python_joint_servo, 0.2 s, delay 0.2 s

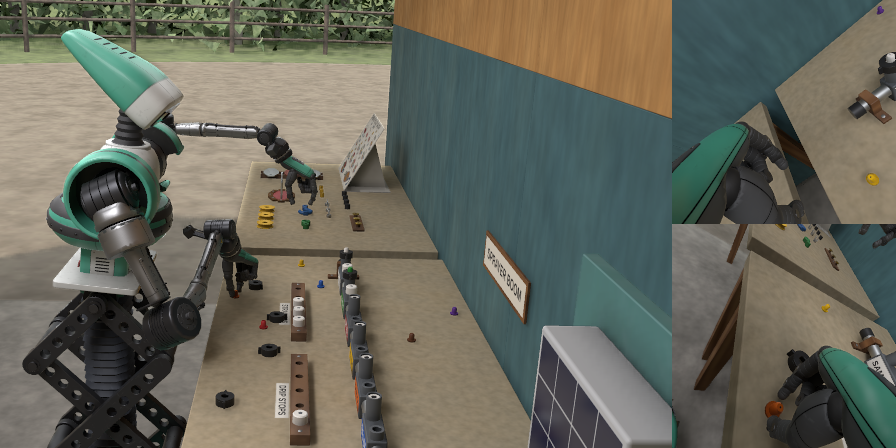R joints 31 19 -66 126 25 -79 14, 276 111 871, 0 1 -100, 44 90 1, 10, tips 15 29 125, 15 65 126, 6 43 74, -10 40 66, -21 39 59. L joints 74 100 -67 114 84 -54 17, 448 447 1029, 1 0 -100, -100 1 -1, 23, tips 15 -20 124, 15 -73 125, 7 -43 74, -10 -40 66, -21 -39 60. Torso joints 279. Base. Camera 408 -1854 1632, 6 96 -28, 100 -5 4
right.servo_j([0.537, 0.327, -1.144, 2.192, 0.442, -1.380, 0.246])
right.gripper.move(0.010)
right.move_thumb(0.015, 0.029, 0.125)
right.move_index(0.015, 0.065, 0.126)
right.move_middle(0.006, 0.043, 0.074)
right.move_ring(-0.010, 0.040, 0.066)
right.move_little(-0.021, 0.039, 0.059)
left.servo_j([1.288, 1.749, -1.167, 1.981, 1.462, -0.948, 0.298])
left.gripper.move(0.023)
left.move_thumb(0.015, -0.020, 0.124)
left.move_index(0.015, -0.073, 0.125)
left.move_middle(0.007, -0.043, 0.074)
left.move_ring(-0.010, -0.040, 0.066)
left.move_little(-0.021, -0.039, 0.060)
torso.move(0.279)
base.move(0.000, 0.000, 0.000)

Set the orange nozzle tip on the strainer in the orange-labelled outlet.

right.servo_j([0.533, 0.329, -1.147, 2.188, 0.438, -1.371, 0.245])
right.gripper.move(0.000)
right.move_thumb(0.015, 0.037, 0.125)
right.move_index(0.016, 0.055, 0.126)
right.move_ring(-0.010, 0.040, 0.065)
left.move_ring(-0.010, -0.039, 0.065)
left.move_little(-0.022, -0.039, 0.059)
